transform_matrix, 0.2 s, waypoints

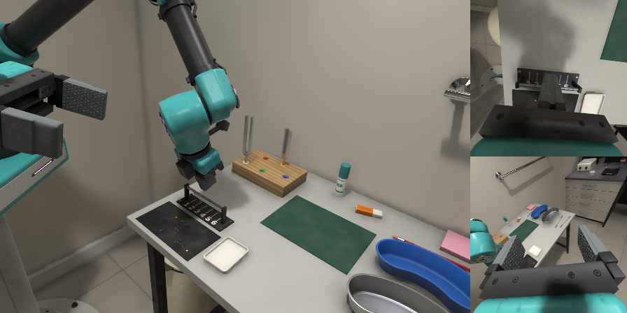R 496 -224 339, 97 4 -23, 5 -100 0, 94. L 596 73 77, 22 27 -94, 77 -63 0, 0. Camera 700 -536 480, -6 88 -47, 99 10 6
right matrix: 0.230 0.045 0.972 0.496 0.011 -0.999 0.044 -0.224 0.973 0.000 -0.230 0.339; gripper: 0.094
left matrix: 0.593 0.775 0.219 0.596 0.727 -0.632 0.269 0.073 0.347 0.000 -0.938 0.077; gripper: 0.000

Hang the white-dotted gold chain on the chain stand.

right matrix: 0.229 0.045 0.972 0.495 0.010 -0.999 0.044 -0.224 0.973 0.000 -0.230 0.339
left matrix: 0.740 0.619 0.261 0.590 0.580 -0.785 0.217 0.042 0.339 -0.009 -0.941 0.097
